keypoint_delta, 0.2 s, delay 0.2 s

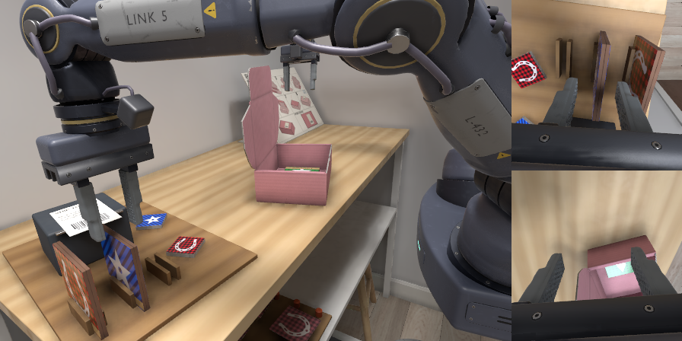R 130 82 999, -6 98 -20, 90 -3 -43, 70. L -190 183 358, 0 100 -1, -64 0 -77, 40. Base. Camera 303, -2 33 94, 100 6 0

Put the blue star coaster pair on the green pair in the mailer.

R500500500 L499528497499499501499499501 B500500500
